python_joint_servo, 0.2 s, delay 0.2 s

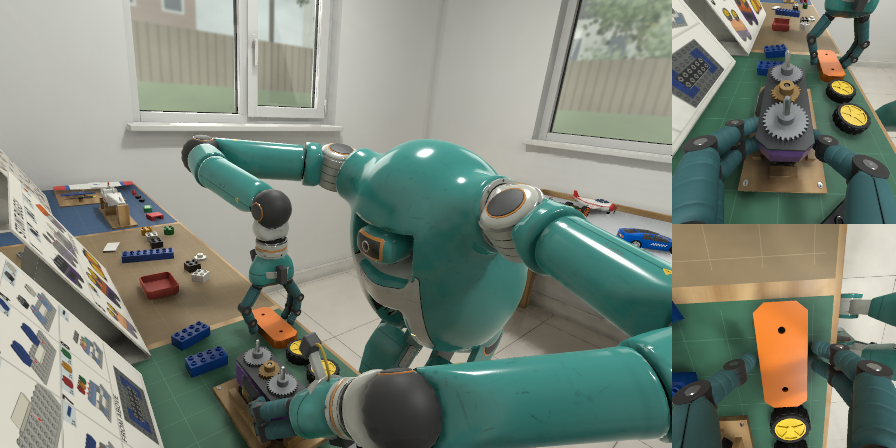R joints 110 55 -83 129 88 -80 -82, 363 -78 822, -1 0 -100, -100 1 1, 61, tips 0 -40 145, 12 38 147, -12 38 147. L joints 74 83 -59 107 -41 48 -166, 476 155 856, 0 -82 -58, -100 1 -1, 45, tips 0 32 145, 12 -31 146, -12 -30 146. Torso joints 387. Base. Camera 710 515 1255, -61 -73 -31, -78 63 6
right.servo_j([1.928, 0.960, -1.446, 2.246, 1.544, -1.402, -1.425])
right.gripper.move(0.061)
right.move_thumb(0.000, -0.040, 0.145)
right.move_index(0.012, 0.038, 0.147)
right.move_middle(-0.012, 0.038, 0.147)
left.servo_j([1.296, 1.456, -1.035, 1.860, -0.720, 0.842, -2.891])
left.gripper.move(0.045)
left.move_thumb(0.000, 0.032, 0.145)
left.move_index(0.012, -0.031, 0.146)
left.move_middle(-0.012, -0.030, 0.146)
torso.move(0.387)
base.move(0.000, 0.000, 0.000)

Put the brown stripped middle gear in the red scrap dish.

right.servo_j([1.967, 0.978, -1.406, 2.249, 1.611, -1.431, -1.434])
right.move_middle(-0.012, 0.039, 0.147)
left.servo_j([1.293, 1.452, -1.039, 1.856, -0.725, 0.840, -2.893])
left.gripper.move(0.030)
left.move_thumb(0.000, -0.001, 0.133)
left.move_index(0.012, -0.006, 0.138)
left.move_middle(-0.012, -0.005, 0.138)
